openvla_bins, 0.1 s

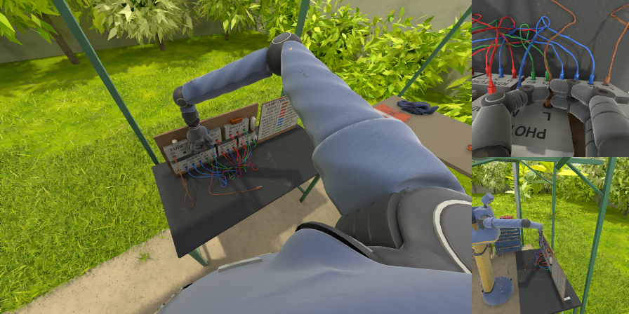R -204 -46 967, 6 60 79, -87 43 -26, 1, tips 0 -14 159, 15 8 160, -15 12 161. Base. Head -23 49. Camera 919, 0 -66 -76

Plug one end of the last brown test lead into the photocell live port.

128 128 128 128 128 128 0 128 129 127 128 126 128 128 127 128 128 128 128 128 128
